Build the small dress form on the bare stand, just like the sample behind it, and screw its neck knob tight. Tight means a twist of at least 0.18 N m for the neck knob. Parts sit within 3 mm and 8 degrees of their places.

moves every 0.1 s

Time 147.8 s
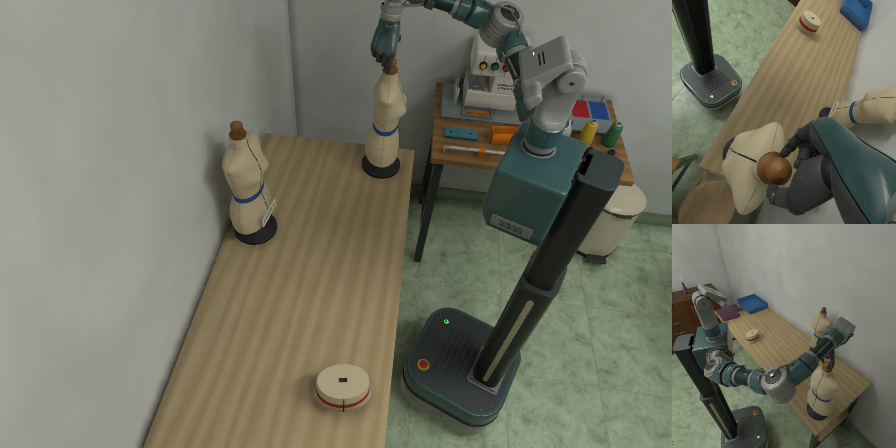C551 R540719584507593537482538409024t515520624i515574625m506543574r490540566l479539560e615685577

R505500499500439500500e487504498
R505500499500439500500e491497496
R504499499501439500500e497481491
R504499500501441500500e499479491
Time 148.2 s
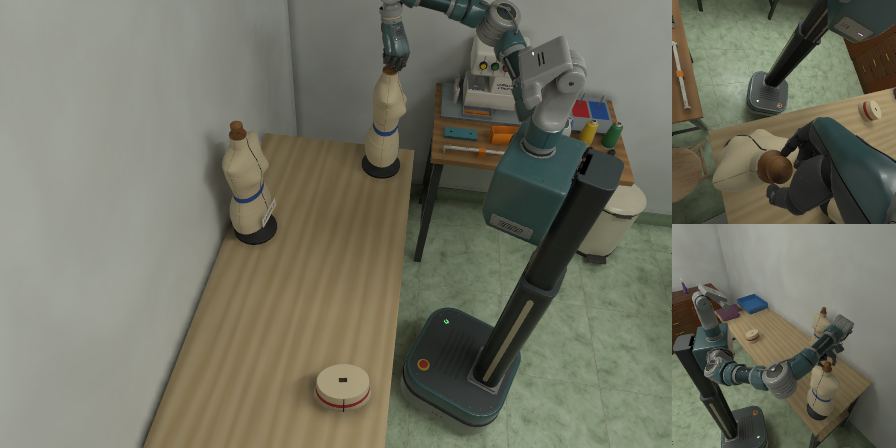C551 R540719585477592530556538426024t515520624i515574625m506543574r490540566l479539560e612683576

R503498500500451500500e500487494
R502499501500464500500
R500500500500481500500
R500500499
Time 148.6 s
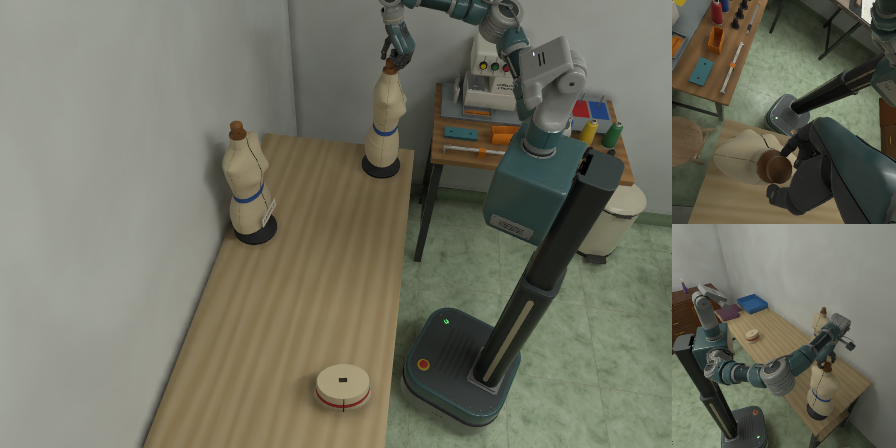C551 R541719585467593518582538456024t515520624i515574625m506543574r490540566l479539560e613680574

hold
R501499498500500500500
hold
hold
R500499498500501500500t501506500i500494500
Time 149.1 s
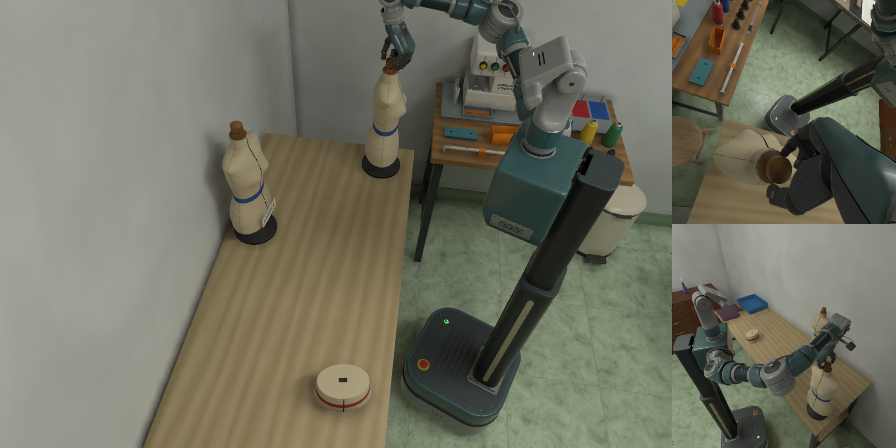C551 R541719585467593517582538456024t515520624i515574625m506543574r490540566l479539560e613680574

R500499498500502500500t501511500i500489500
R500500498501504500500t501503500i500497500
R500500497501506500500t501507498i501494498m500500498r500500498l500500498
R500500497500517500500t501512497i502489497m500500497r500500497
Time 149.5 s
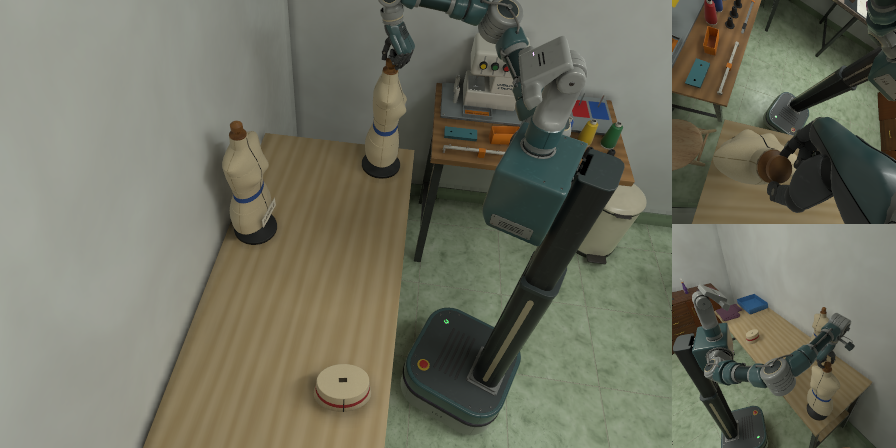C551 R540719585468593520579538451019t515523624i516570625m506544573r490540565l479539559e612680574

R499499497500529500500t501514496i501487496l501500497
R499499496500544500500t501515497i501487497m500500497r500500497e500498499
R498499495500554500500m500500497r500500497l501501497e502497499
R497498495500559500500t502510498i500492498m500500497e504497500
